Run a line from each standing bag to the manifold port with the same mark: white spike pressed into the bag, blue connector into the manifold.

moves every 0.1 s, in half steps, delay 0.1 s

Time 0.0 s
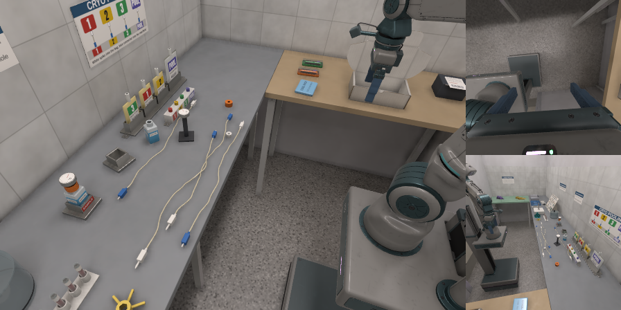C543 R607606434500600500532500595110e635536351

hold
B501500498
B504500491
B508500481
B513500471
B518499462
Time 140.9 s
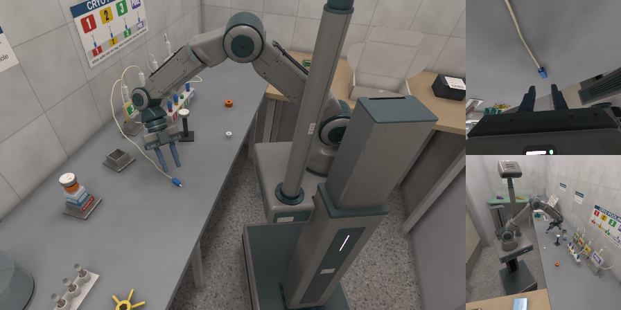C543 R460669403534578447584500554032e511570426

R502534495
R502520499
R503510501
hold
hold
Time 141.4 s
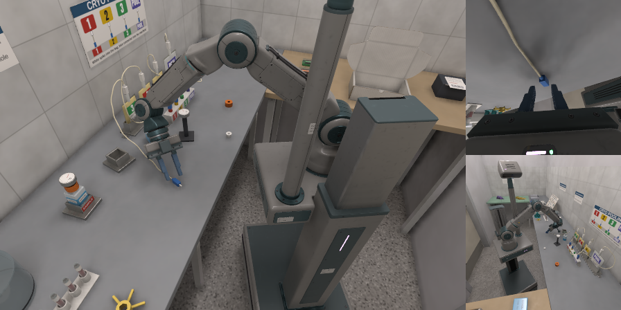C543 R461675402534577446585500553032e509573427

R500500500
hold
R502500499500494500500
R504502498500484500500
R505506497500474500492
R505506497500472500500
R505506497500472500500
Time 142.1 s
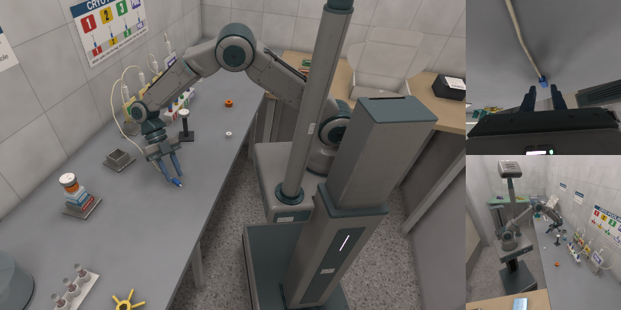C543 R462676402542577452576500565024e507575426

R504506498500472500500
R504506498500478500500
R502510499
R503510501
R500512500
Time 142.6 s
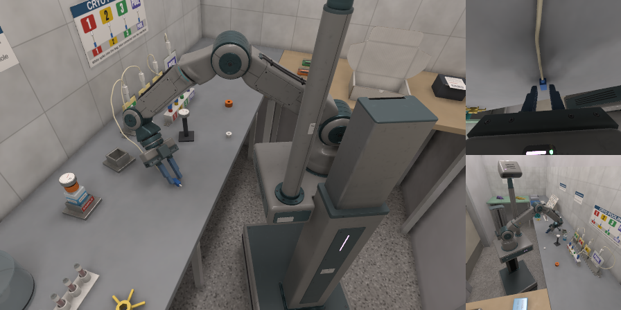C543 R462678402549577458565500576024e505579424

R500512500
R500512500
R500510500
R500510500
R500500500
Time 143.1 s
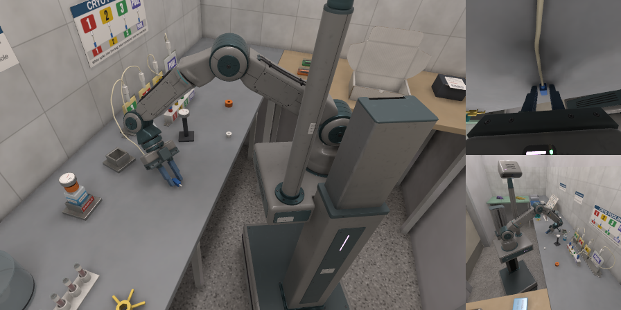C543 R462680402549577458565500576024e504580424

hold
hold
hold
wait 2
R502500499500500500476
hold
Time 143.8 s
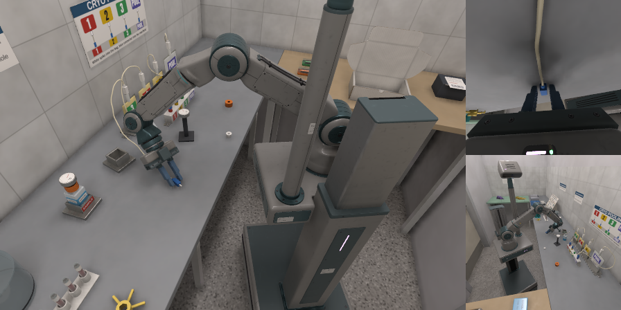C543 R462680402548577458565500576024e504580424

hold
R500500500
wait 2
R500490500
R499478503
R498456510502498504500
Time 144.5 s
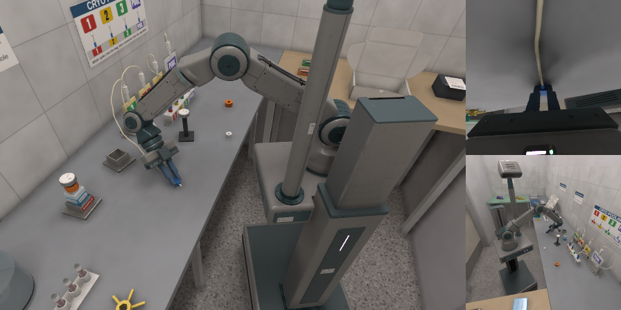C543 R462678402548577458565500576013e505579424

R496440520505496506500
R493424535509494513500
R489416550513492516500
R487412563516492519500
R486414570518490522500
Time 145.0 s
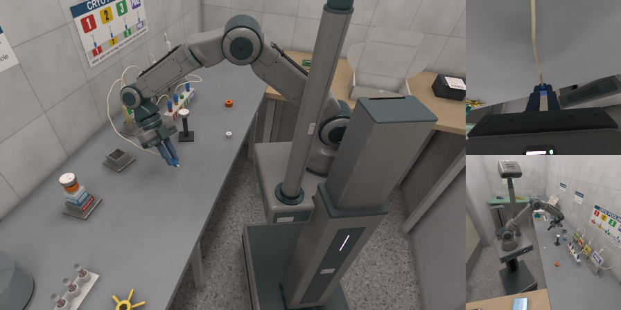C543 R460659412541585468561500579013e514566425

R484414571517490525500
R483414573517490525500
R484420575517490525500
R489432577517490525500
R500454585515492526500e550462506
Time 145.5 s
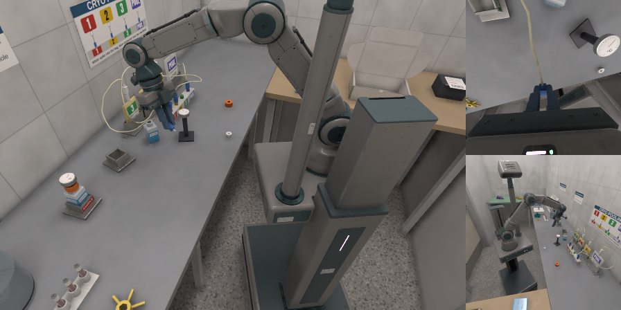C543 R456638431523596485554500584013e527554427

R509478594515492526500
R517500601515492526500
R524514606515492526500
R528520609513492527500
R528520609513494527500
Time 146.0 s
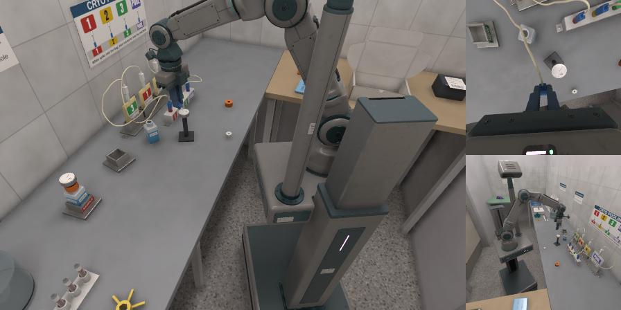C543 R462638457501600499547501588013e540546431

R527520607513494525500
R527522607513494527500
R525522604513492527500
R523520596513492529500
R514522582513492531500
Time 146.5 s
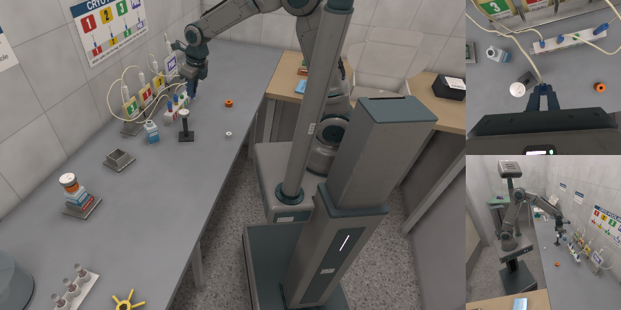C543 R469643484477597510541501591013e549543439

R510524569514492533500
R505526558513492534500
R500524549513494534500
R499518538510494529500
R500514527509496522500
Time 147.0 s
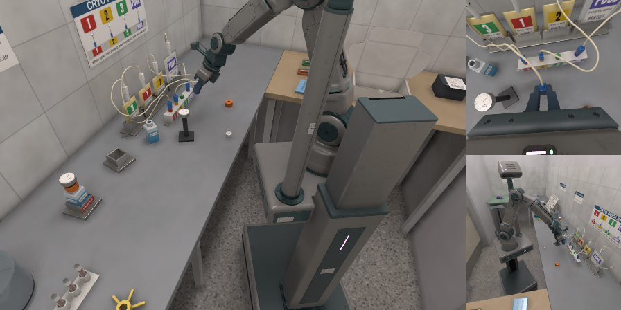C543 R470649499450585518536500593013e556542449

R499512521507496519500
R501514520506496517500
R500518522506494517500
R496516524505494520500
R494512528505494520500e570556622
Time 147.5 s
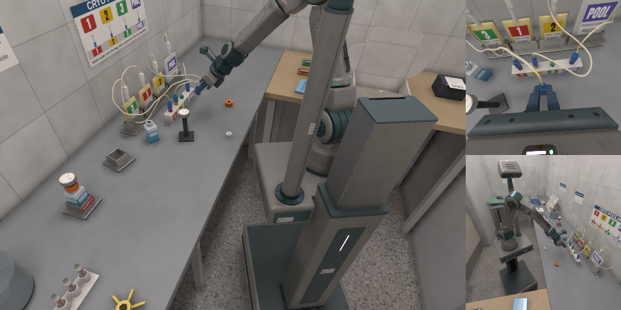C543 R471654505437575521532500595013e568548470

R485506532505496522500e562566614
R469506536506496521500e541572600
R451508536504498516500e506564573
R438512533502498508500e470546542
R435510526
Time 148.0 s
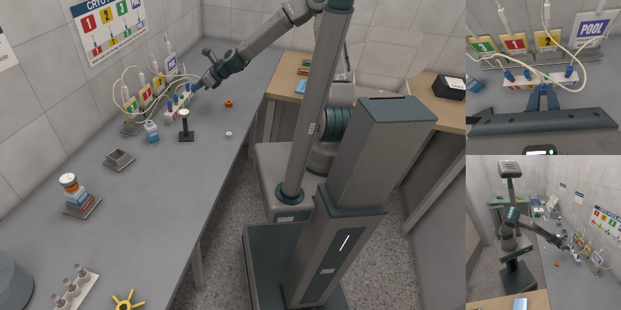C543 R462656514427564522530501595013e574563491

R438508520
R450504516
R463504512
R477502507
R488502504
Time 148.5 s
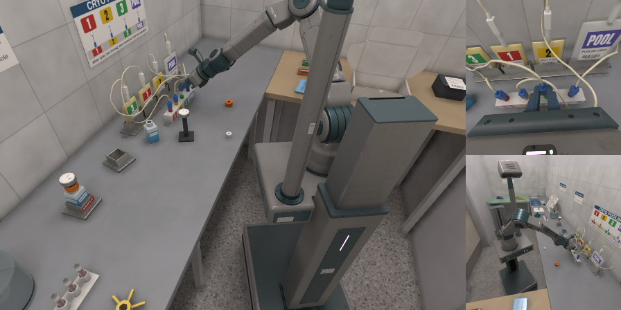C543 R450658518427564522529500596013e562566491

hold
hold
hold
R500498500
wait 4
R501502502
R504506503
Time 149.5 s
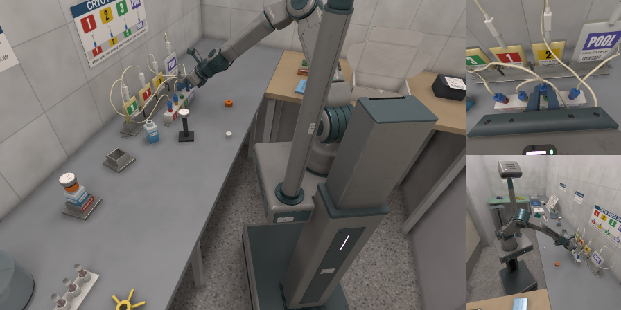C543 R450658518427564522529500596013e562566491

R504510504
R504510504
R504510503
R503510501
R503512501
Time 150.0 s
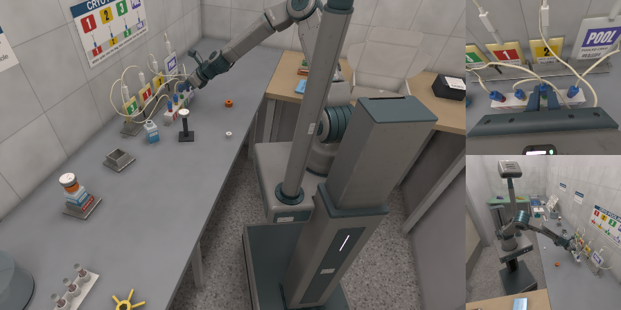C543 R451661519427564522529500596013e563568493

R501512502
R500512500
R500510500
R500514500
R500516500
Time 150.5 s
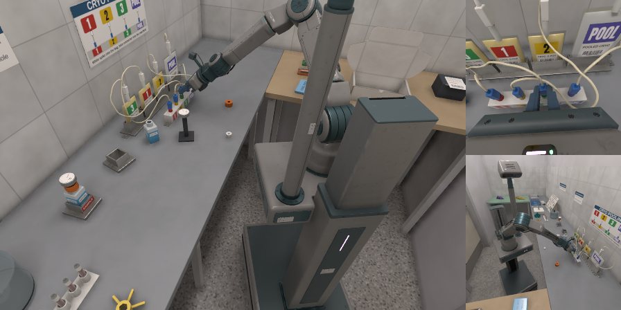C543 R451663519427564523529500596013e563571495

R500518500
R500520500
R498524501
R498526501
R498524501
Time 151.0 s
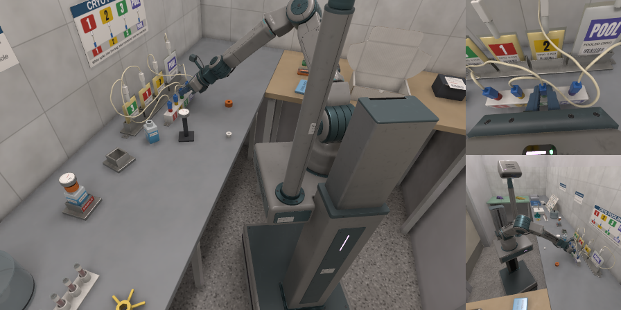C543 R451665519426563523529500596013e563573497

R498528501
R498534501
R498504501499500498500
hold
hold
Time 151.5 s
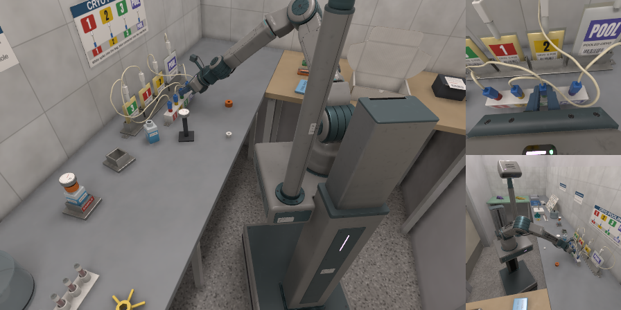C543 R451665519426563523529500596013e564573497

hold
hold
hold
R500500500499500498500
R500498500
hold
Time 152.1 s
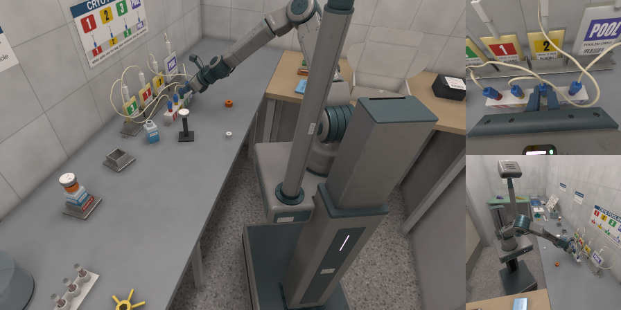C543 R451665519426564522529500596013e563572496

hold
R500498500500500500519
hold
hold
hold
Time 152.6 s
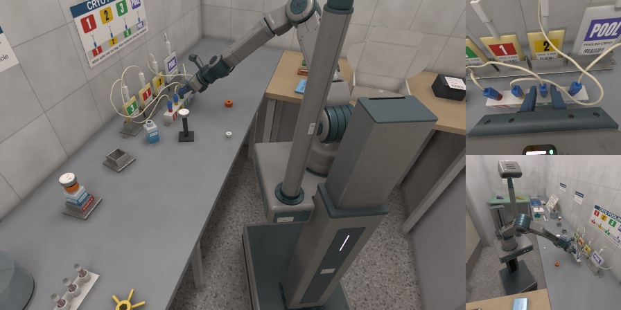C543 R451664519427564522529500596032e563572496

R504498500
R512494496
R525486492
R539476489499500498500
R554464486497500495505
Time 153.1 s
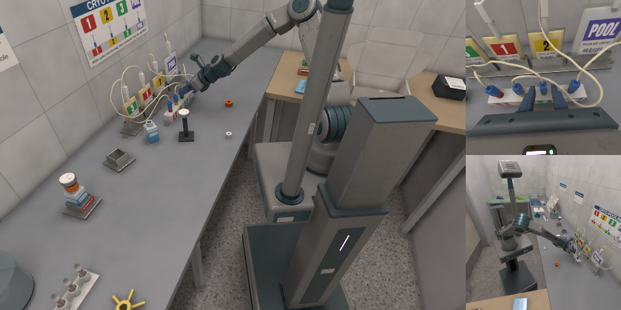C543 R454662518427564522529500596032e567568494

R564454481497500490500
R572448477496500484511
R574444478494500479500
R574438478492500475507
R574434478494500474500
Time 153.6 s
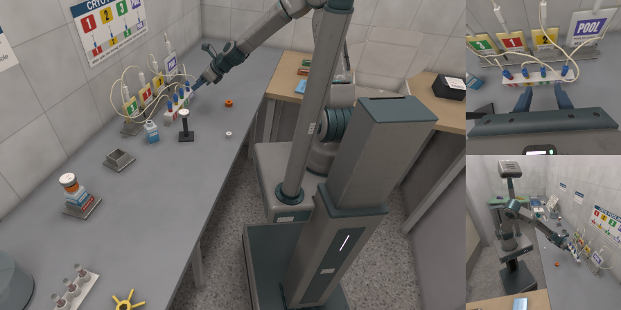C543 R471649513435573520529500596052e570547469

R572434479494502474506
R568440484493502477500
R553454489495502480500
R537470493496500487500
R520484495498500492500
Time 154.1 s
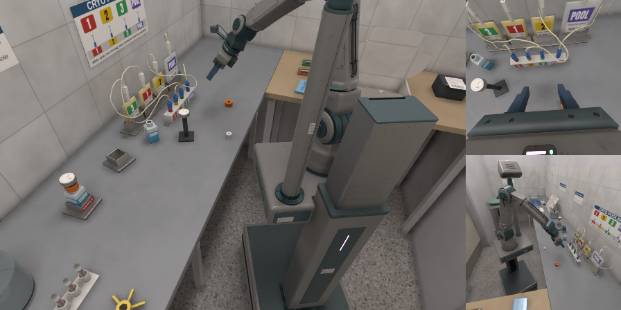C543 R487635508450585516530500595058e571538446

R508494498
R502498499499500498503
hold
hold
hold
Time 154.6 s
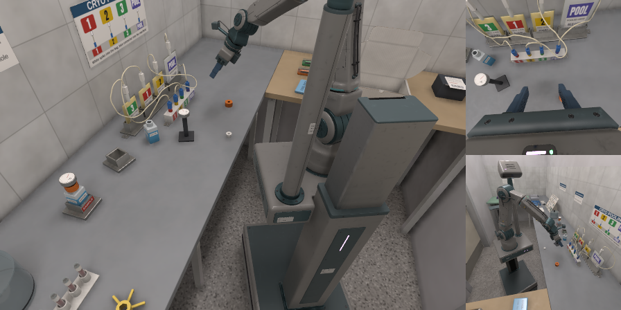C543 R489634508452587515530500595061e572537445

hold
hold
hold
hold
hold
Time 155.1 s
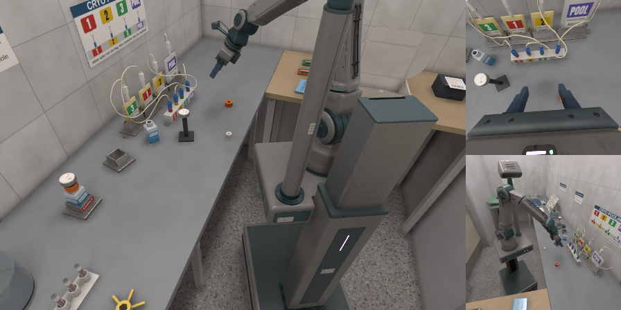C543 R489633508452587515530500595061e572537445

hold
hold
hold
hold
hold
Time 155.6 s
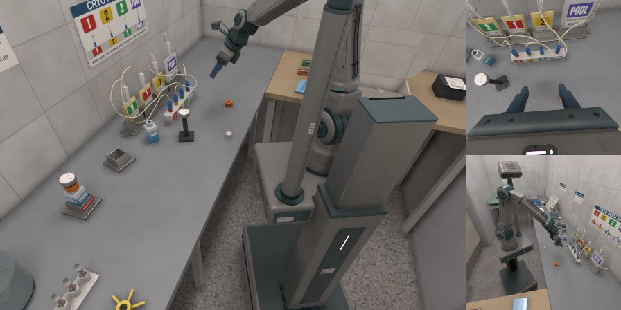C543 R489634508452587515530500595061e572537445

done
